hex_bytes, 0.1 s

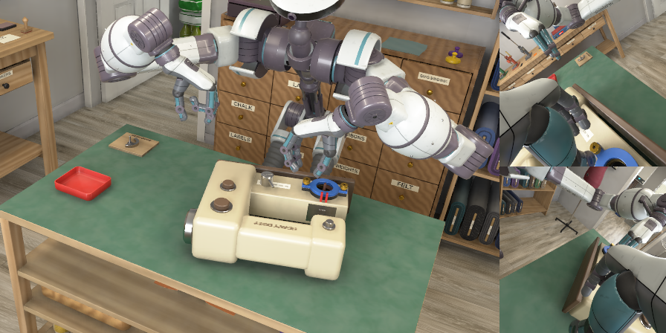R -87 662 1337, 0 100 0, 99 0 -15, 26, tips 21 26 153, 22 90 154, 9 54 93. L 201 706 1193, -3 100 0, 89 3 -45, 34, tips 21 -30 153, 34 -85 155, 9 -85 154. Base. Camera 874, 4 52 86, 100 -8 0

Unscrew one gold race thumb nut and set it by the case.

800800800800800800C7280080080080080080080080080082C84F8037FB80299DBA3800800800800800800800800800800800800
